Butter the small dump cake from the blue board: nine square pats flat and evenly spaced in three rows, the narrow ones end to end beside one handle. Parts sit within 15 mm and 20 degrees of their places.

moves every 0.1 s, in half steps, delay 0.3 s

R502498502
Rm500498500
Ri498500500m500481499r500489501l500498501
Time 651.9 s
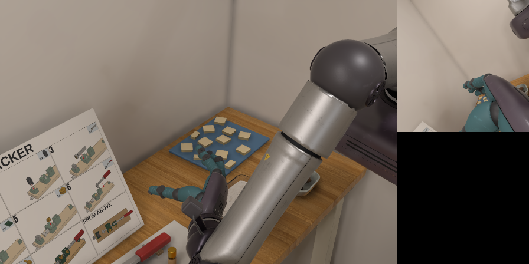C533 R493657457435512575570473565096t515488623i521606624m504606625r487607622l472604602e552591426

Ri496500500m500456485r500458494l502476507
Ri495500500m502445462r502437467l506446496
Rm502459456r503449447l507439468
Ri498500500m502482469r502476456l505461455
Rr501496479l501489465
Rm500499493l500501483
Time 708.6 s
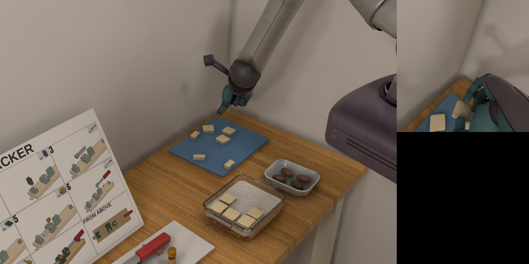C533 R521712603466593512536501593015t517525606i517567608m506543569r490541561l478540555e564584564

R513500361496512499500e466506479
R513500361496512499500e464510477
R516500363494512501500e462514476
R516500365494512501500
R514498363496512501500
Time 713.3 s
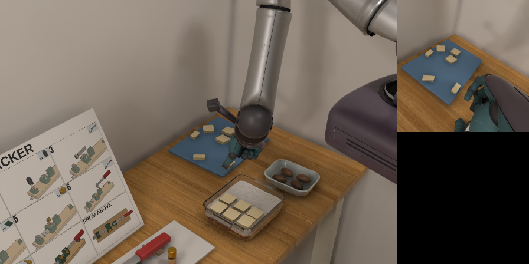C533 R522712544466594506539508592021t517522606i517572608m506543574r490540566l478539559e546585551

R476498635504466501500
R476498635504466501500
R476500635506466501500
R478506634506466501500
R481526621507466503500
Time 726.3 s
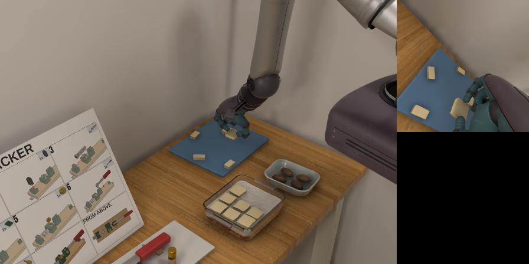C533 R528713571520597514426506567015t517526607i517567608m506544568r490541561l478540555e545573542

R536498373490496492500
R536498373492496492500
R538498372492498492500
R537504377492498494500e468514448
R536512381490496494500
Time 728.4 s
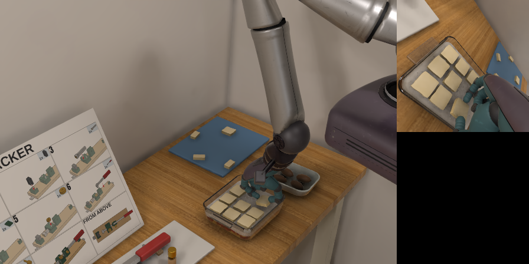C533 R543721514532595502424524561015t517526607i517567608m506544568r490541561l478540555e528582519

R502504502t500499500i500501500
Rt500497500i500504500
Rt499495500i499505500
Rt499497500m500500502r500500502l500500501
Rt500499500m500500504l500499503
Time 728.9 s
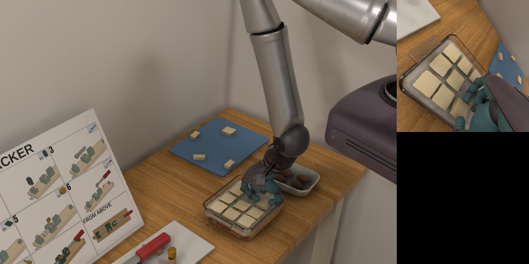C533 R543723514532595502424524561015t517525607i517567608m506544568r490541561l478540555e527585519

Ri500501499m500499504r500500503
Ri500500499m500500503l501499503
R502490500m500500502r500500502
R502476500r500500502
R500456510501504504500m500500501l500500501
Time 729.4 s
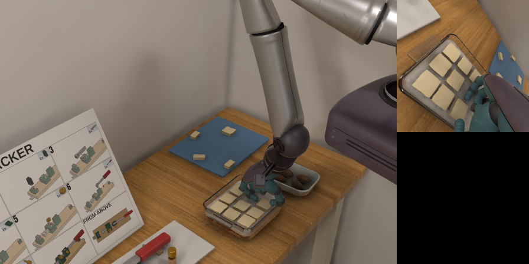C533 R543723514532595502424524561021t517522607i517572608m506543572r490541563l478539558e527585519

R498438529502514508500
R494440555503524512500
R491460576503534514500
R488482589504540518500
R487496593504542518500
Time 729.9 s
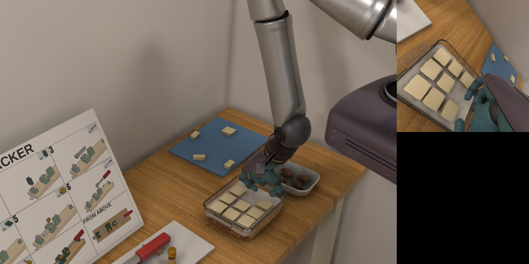C533 R543716517529596501426522564021t517522607i517572607m506544574r490541566l478539560e530578520

R487500595504542519500
R487500595506542519500
R487498595506542519500i500501500
R487498593506544519500
R487498593504544519500
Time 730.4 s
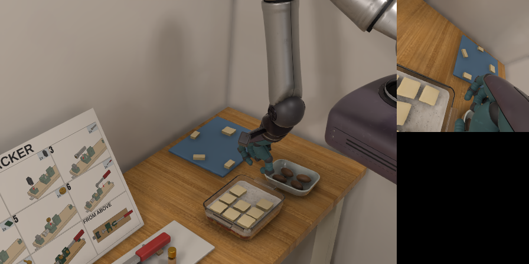C533 R539713535517598497446512583021t517522607i517572607m506544574r490541566l478539560e538573531

R487500593504542519500
R487500595504542519500t500499499
R487500595504542519500e528508541
R487498595506544519500t500499500e527510537
R487498593506542517500
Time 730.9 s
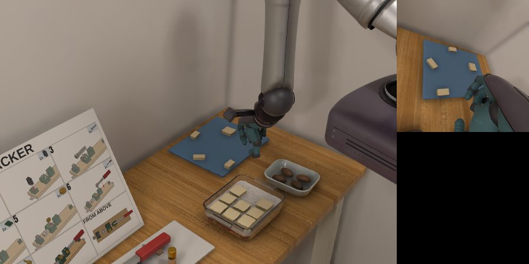C533 R535713555502600497473503596021t517522607i517573608m506544574r490541566l478539560e544573541

R487498593506542517500
R487498593504542519500
R487498593504542519500
R485500594504542519500
R486504591506542519500
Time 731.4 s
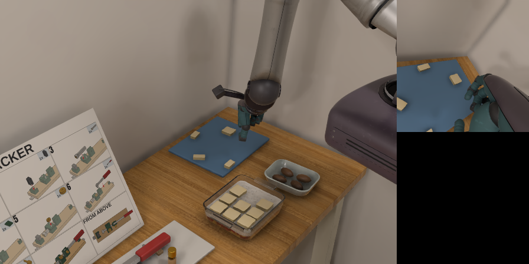C533 R532713574490599502501499600022t517521607i517573608m506544574r490541566l478539560e549575548

R485510588506542519500
R488530574504542519500
R491554560504542518500
R496570538504536516500
R498566519505528511500
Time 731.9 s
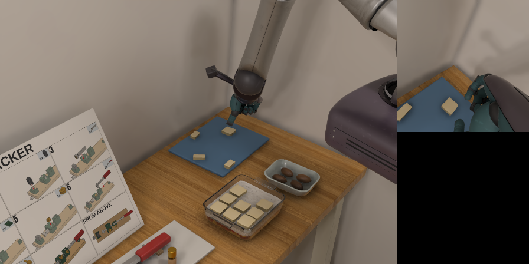C533 R527714596477597511535498594022t517521607i517573608m506544574r490541566l478539560e552580553

R501546506504516507500
R502524502
R502508500500502502500
hold
hold
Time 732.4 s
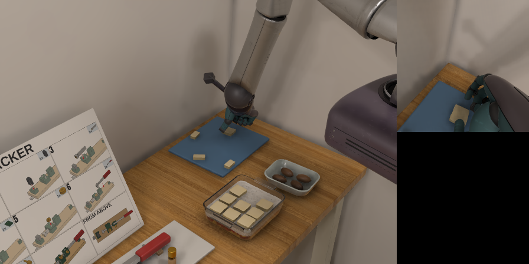C533 R526725603471594519554500584022t517521607i517573608m506544574r490541566l478539560e550594557

R502508498
R502518498
R502522498
R502520498
hold
hold
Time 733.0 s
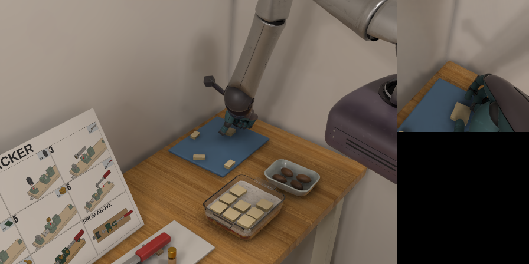C533 R526729603471594519555500584022t517521607i517573608m506544574r490541566l478539560e550596557

hold
Rt500505500i500495500
hold
Ri500495500
Rt500502500i500495500
Rt500500499i500498500
